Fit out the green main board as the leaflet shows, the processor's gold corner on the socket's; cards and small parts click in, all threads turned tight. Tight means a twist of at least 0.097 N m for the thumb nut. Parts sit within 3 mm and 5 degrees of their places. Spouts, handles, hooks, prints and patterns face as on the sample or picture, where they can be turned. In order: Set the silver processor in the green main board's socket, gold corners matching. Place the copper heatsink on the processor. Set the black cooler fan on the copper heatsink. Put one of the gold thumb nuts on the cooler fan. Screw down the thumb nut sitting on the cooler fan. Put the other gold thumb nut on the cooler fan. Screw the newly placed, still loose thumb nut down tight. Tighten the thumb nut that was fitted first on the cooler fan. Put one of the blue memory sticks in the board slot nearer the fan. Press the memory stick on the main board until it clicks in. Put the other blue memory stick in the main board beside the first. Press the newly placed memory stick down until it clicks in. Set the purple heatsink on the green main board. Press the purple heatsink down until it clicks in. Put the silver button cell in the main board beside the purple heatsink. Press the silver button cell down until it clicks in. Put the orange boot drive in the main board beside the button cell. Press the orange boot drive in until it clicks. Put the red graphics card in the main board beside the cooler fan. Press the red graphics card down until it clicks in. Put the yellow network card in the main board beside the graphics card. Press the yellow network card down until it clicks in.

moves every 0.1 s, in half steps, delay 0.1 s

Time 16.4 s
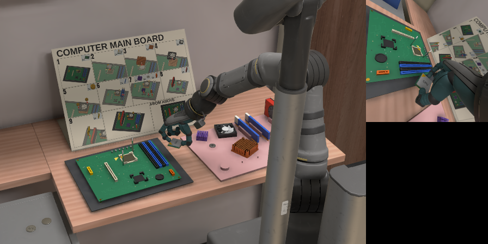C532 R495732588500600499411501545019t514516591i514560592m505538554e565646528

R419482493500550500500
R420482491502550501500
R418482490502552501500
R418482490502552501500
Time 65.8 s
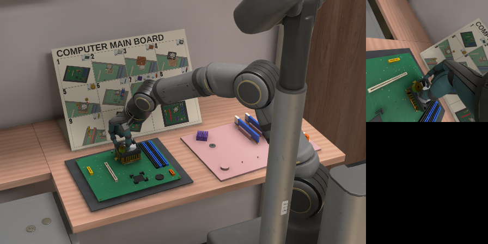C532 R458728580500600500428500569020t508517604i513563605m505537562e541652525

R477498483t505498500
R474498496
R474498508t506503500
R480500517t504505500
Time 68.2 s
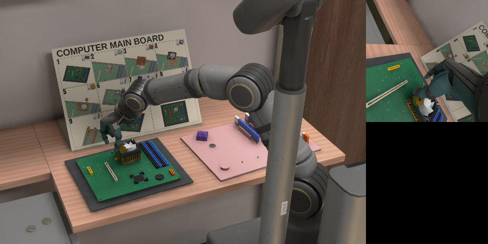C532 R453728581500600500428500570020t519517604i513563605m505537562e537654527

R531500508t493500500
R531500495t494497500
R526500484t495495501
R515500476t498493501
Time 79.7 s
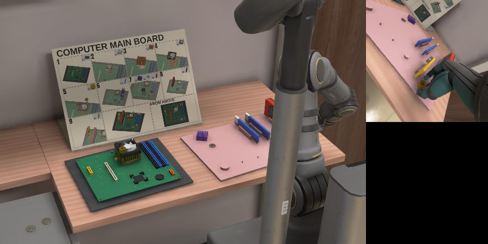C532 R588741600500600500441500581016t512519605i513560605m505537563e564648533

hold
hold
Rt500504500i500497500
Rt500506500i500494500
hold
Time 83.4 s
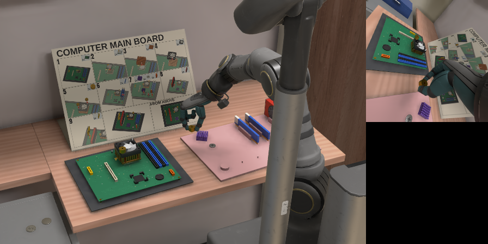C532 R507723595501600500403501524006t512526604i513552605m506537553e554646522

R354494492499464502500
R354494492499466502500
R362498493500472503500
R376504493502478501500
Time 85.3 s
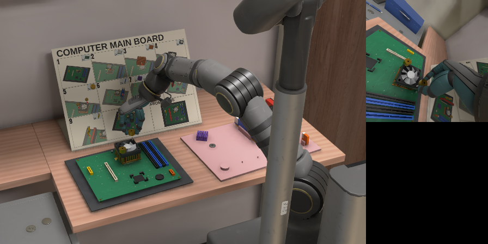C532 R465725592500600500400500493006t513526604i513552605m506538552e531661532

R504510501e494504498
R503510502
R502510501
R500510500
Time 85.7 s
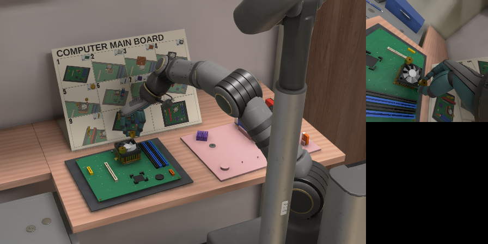C532 R466727592500600500400500493006t513526604i513552605m506538552e531661532

R502510501
R502508501
R502504501
hold
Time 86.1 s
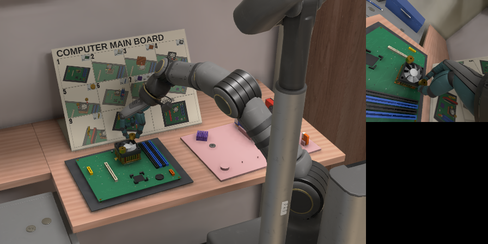C532 R465728592500600500400500493006t513526604i513552605m506538552e531662532

hold
Rt501505499i501495499
Rt501500500i500500501
Rt500499500i500501500
Rt500498500i500501500
Rt500498500i500502499
Rt500497500i500503500
Rt500493500i500508500m500499504
Rt499493500m500498506
Rm500498506
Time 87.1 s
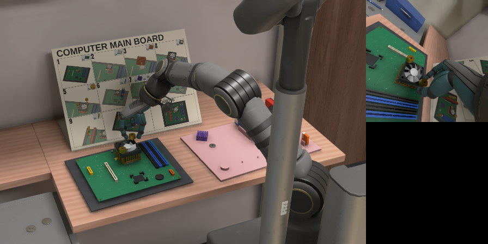C532 R465729592500600500400500493012t514522604i513556605m506538552e531662532

Ri499502500m500500505
Rm500501504
Rm500501503
R496498499
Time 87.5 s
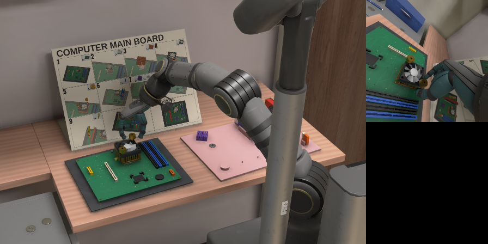C532 R465729592500600500400500493020t513516604i513562606m506536560e530662532

R484496498
R478494493
R479496485
R483498480m500500501
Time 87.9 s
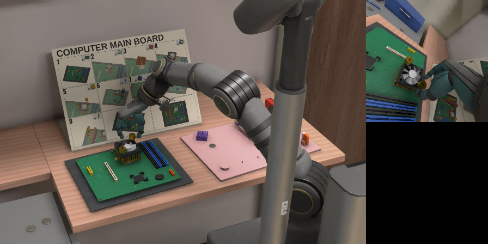C532 R463728592500600500400500493021t513516604i512562606m506537562e530662532

R480498480
R477498488t501504500
R473498500t501507500
R476500509
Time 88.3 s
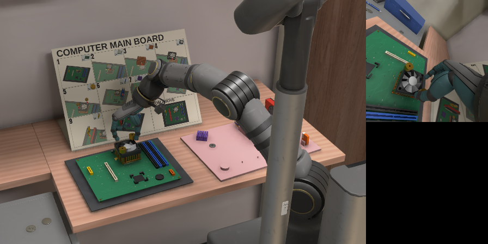C532 R460728589500600500400500493026t514511605i512562606m506537562e529662531

R482500521t497508499
R492500528
R504500532502498501500t494503499
R514500528
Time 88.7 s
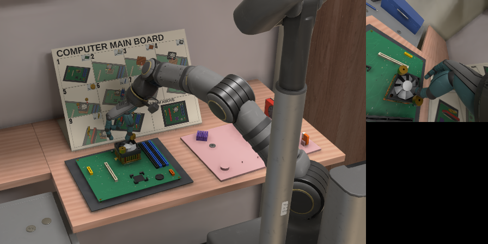C532 R457728590501600500400500493017t516520604i512562606m506537562e527665533

R523500522t496497500
R529500511t497495501
R530500500t498494501
R525498489t500493501
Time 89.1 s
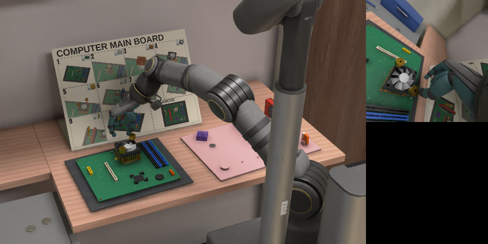C532 R458728594500600500400500493014t511522603i512562606m506537562e528666535

R518498479t502494501
R509498474t503495501
R497498473t505497501
R487498478t506500500
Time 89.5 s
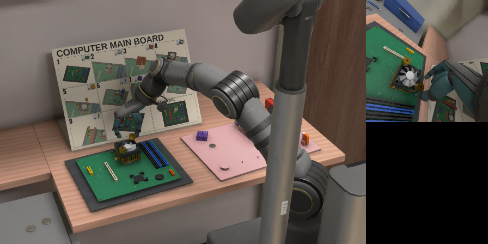C532 R462728592500600501400500493023t508514605i512562606m506537562e530663533

R479498485
R475500494t504504499
R474500506t502507499
R478500516t500508499
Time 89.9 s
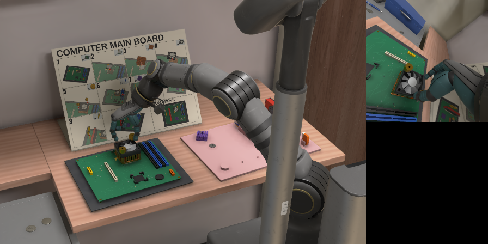C532 R460728589500600500400500493027t515510605i512562606m506537562e529662531

R487498525t497507500e482524514
R499498532t495506500
R509500531t493502500
R521500525t493499500
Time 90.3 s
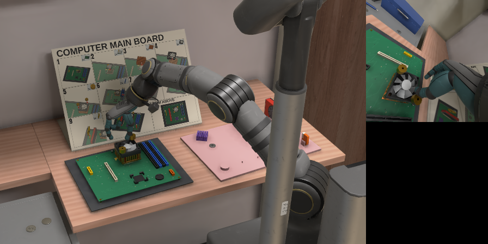C532 R456728591500600500400500493017t517520604i512562606m506537562e527666533

R528500516t494496500
R531500505t496494501
R528500493t499492501
R520500483t501493501
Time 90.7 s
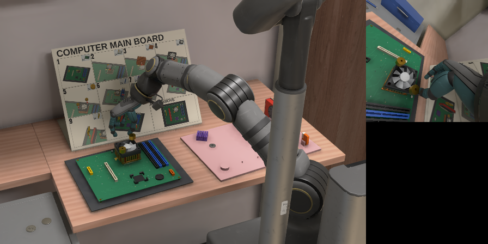C532 R460728594500600500400500493015t509521604i512562606m506537562e528666535

R513498475t503494501
R502498474t504496500
R491498476t505498500
R480498483t505501500
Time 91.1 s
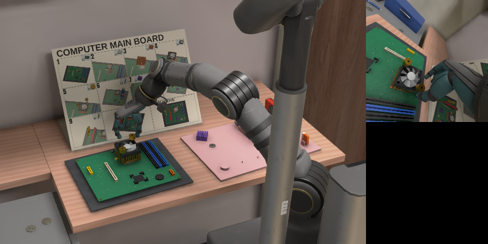C532 R462728591500600501400500493024t509512605i512562606m506537562e529662532

R476498492t504504500
R474500501t503506500
R476500512t501508500
R485500524t498508500
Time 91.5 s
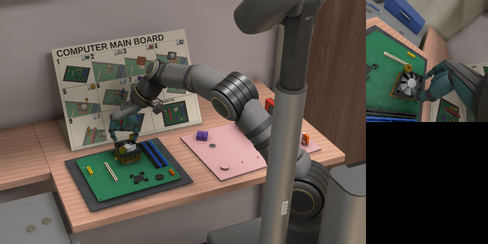C532 R459728588500600500400500493027t516510605i512562606m506537562e528663531

R495500531t497507499
R506500532t494505499
R518500530t493501500
R525500521t494497500
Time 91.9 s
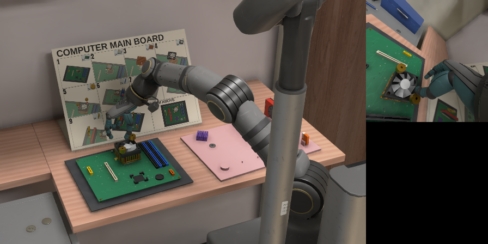C532 R457728592500600500400500493015t517521604i512562606m506537562e527666534

R532500511t495495501
R530500497t497493501
R525498486t499492501
R517498483t501493501
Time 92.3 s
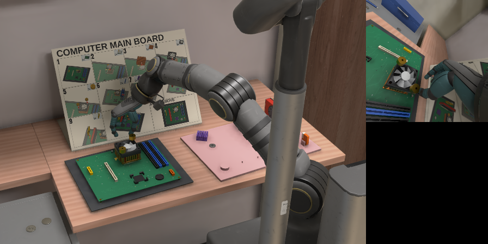C532 R460728594500600500400500493016t509521604i512562606m506537562e528665535

R511498485t504494501
Rt505497500
Rt505499500
Rt504501500
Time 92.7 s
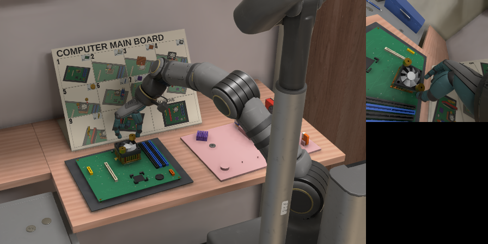C532 R463728592500600500400500493024t510513605i512562606m506537562e530662533

Rt502503500
hold
R498500493t500504500
R493500485
R487498481t500504500
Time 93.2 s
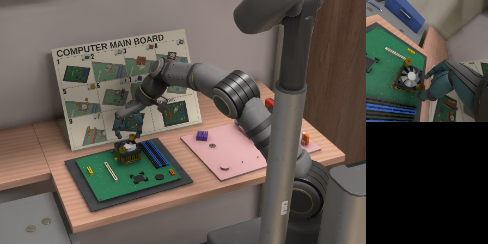C532 R463728591500600500400500493023t512513605i512562606m506537562e530662533

R480498483
R476500492t501506499
R473500503t500508499
R476500512
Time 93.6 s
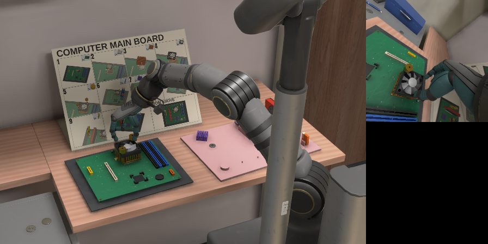C532 R460728588500600500400500493024t515513605i512562606m506537562e529662531

R483500520t497507499
R490500520t495504499
hold
Rt496498500
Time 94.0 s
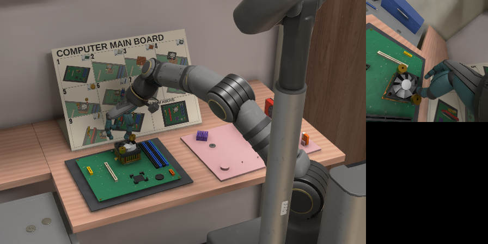C532 R457728591500600500400500493015t514521604i512562606m506537562e527665533

Rt498496501
Rt500495501
hold
R505498504t501494501
R507498508
R508498513t501493501
R508498516
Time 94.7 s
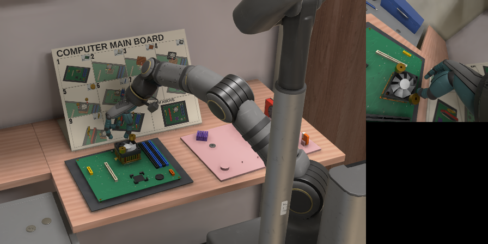C532 R456728591500600500400500493017t513520604i512562606m506537562e527666534

R511498515t500491501
R515500513t499490501
R517500510t499490500
R520500507t500489500e500498497
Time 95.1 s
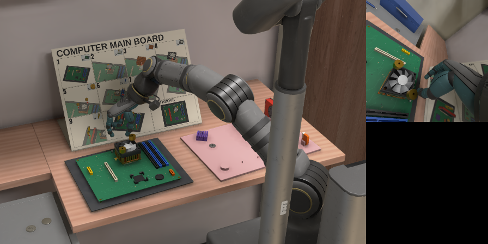C532 R457728594500600500400500493017t512519604i512562606m506537562e527666535

R519500501t502490500
R517500497
R515498496t503497500
R514498495t502500500
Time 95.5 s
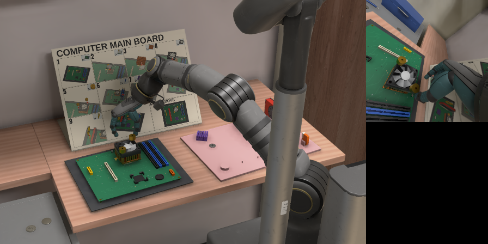C532 R460728594500600500400500493028t512509604i512562606m506537562e528666535

R513498492t501503500
R511500488t500506500
R509500487t499506500
R505498486
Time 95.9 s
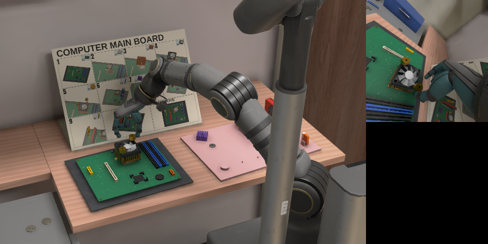C532 R462728593500600501400500493025t513512604i512562606m506537562e529664533

R501498486t501505500
R498498486
R495498486
R491498489t503506500
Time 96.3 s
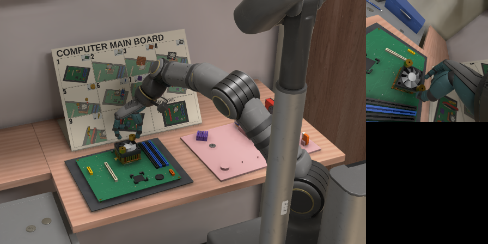C532 R462728591500600501400500493024t511513605i512562606m506537562e530662532

R488498489t503507500
R487500491
R485500494t501509499
R483500500t500509499
